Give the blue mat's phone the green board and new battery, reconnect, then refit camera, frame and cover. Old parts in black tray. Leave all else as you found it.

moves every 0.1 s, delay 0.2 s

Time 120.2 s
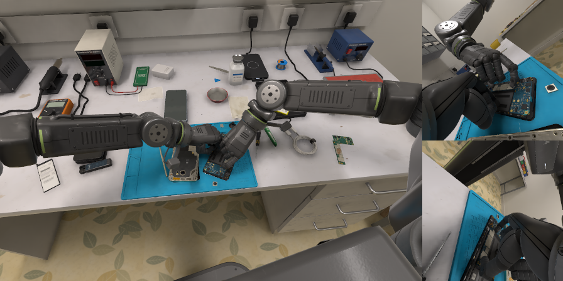C552 R516619331466592519453501412036t513507596i512573596m505537553r492535547l482535543e601557312 L507619334530595507411531466000t517463567i515462603m505464562r492466555l482468550e414557289 E483552

hold
hold
hold
hold
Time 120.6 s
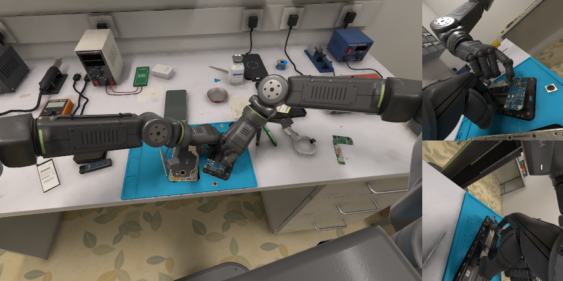C552 R516616331466592519453501412036t513507596i512573596m505538552r491535547l482535543e602556311 L507619334530595507411531466000t517463567i515462603m505464562r492466555l482468550e414557288 E483552

L498497498
R499497499 L496485500500503501500
R499486499 L485476504501513502500
R501475500500502500500e505488497 L472470509502525502500i501502499
R506474509500513500500 L459472511502535502500i499494503
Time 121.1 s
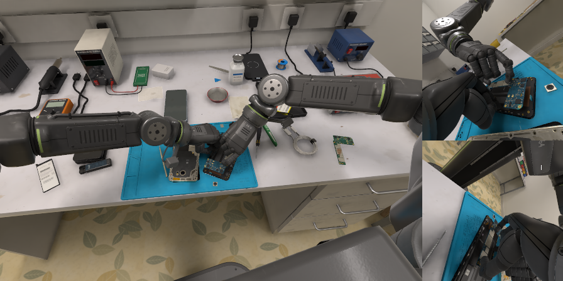C552 R516615331466592519453501412036t513507596i512573596m505538552r491535547l482535543e602556311 L506617334529595506410530467000t517463567i516470600m505464562r492466555l482468550e414556288 E483552

R512480521500526500500 L454476512502538501500i498492504e505517500
R517490531500537500500 L460481510502534499500i498491504
R520495535500542500500 L470486508502527499500i499494503
R520498536500544500500 L482491504501517499500
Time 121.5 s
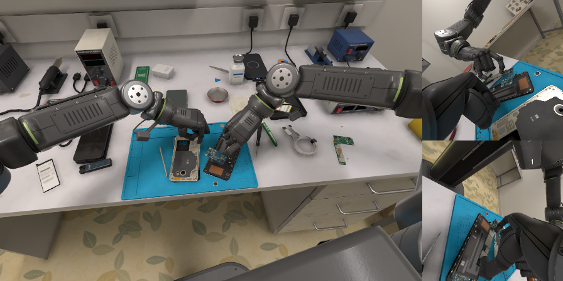C552 R518608335469592524440501420036t513507596i512573596m505538552r491535547l482535543e605553309 L494609338527596499404527500000t517463567i515465603m505464562r492466555l482468550e412564285 E483552

R520499536501545500500
R520499537501545500500
R520499537501545500500e507494492
R520499538501545500500e504494496
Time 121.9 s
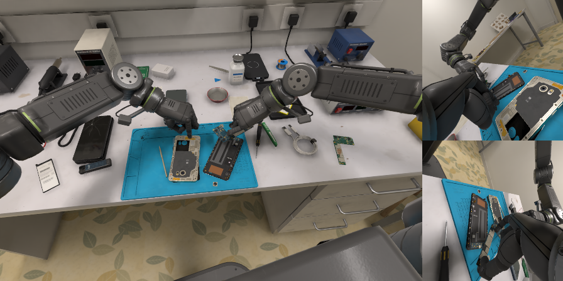C552 R525608347484592535410501457036t513507596i512573596m505538552r491535547l482535543e610552303 L488606339528596495406528519000t517463567i515460605m505464562r492466555l482468550e414564287 E483552

R520499538501545500500e500494500
R519499538501546500500t499514498i502485498r500501499
R519498539501546500500
R519498540502546500500
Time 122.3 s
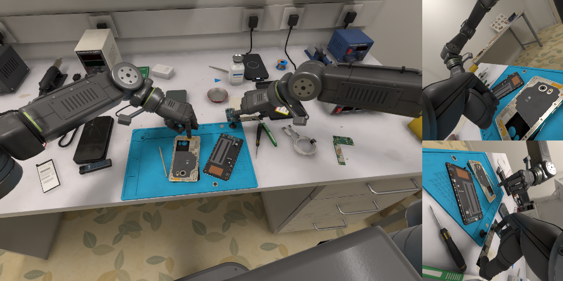C552 R532608360503592538400501505036t513507596i512573596m505538552r491535547l482535543e612550301 L488607339527596494406528519000t517463567i515460605m505464562r492466555l482468550e415564287 E483552

R520498540502545500500
R520499540502545500500
R520498540502545500500
R520499541501546500500e475500525
